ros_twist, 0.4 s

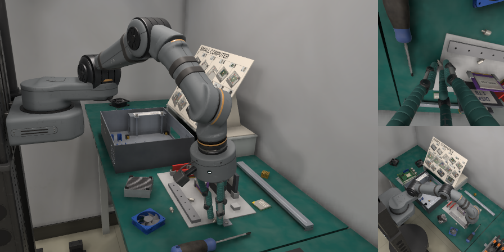R 432 -439 20, 19 8 -98, -80 59 -11, 19. Base. Camera 104 -1002 491, 37 86 -35, 93 -37 5

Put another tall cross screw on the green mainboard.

twist: {linear: {x: -0.001, y: 0.000, z: 0.003}, angular: {x: 0.00, y: 0.00, z: 0.00}}
gripper: {position: 0.009}
cmd_vel: {linear: {x: 0.000, y: 0.000}, angular: {z: 0.000}}
